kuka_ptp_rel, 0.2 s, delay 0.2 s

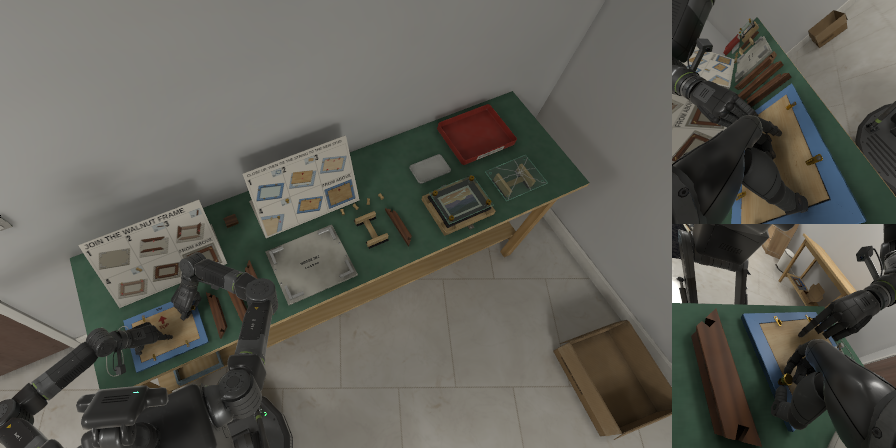R joints 63 30 -82 68 108 -77 -96, 441 -126 16, 1 -1 -100, -59 81 -1, 10, tips 18 29 107, 18 65 108, 7 43 74, -10 40 66, -22 39 59. L joints 57 37 -84 102 77 -47 -27, 369 32 25, 0 0 -100, -7 100 0, 69, tips 15 11 122, 15 -103 124, 6 -44 74, -10 -40 66, -21 -39 60. Torso joints 391. Base. Camera -244 -359 1709, 41 -21 -89, -43 -90 1

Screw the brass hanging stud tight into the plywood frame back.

R: GRIP(4.6)
R: SET_thumb({thumb_x 0.0, thumb_y -4.8, thumb_z 0.2})
R: SET_index({index_x 1.1, index_y -2.6, index_z 0.2})
L: GRIP(54.2)
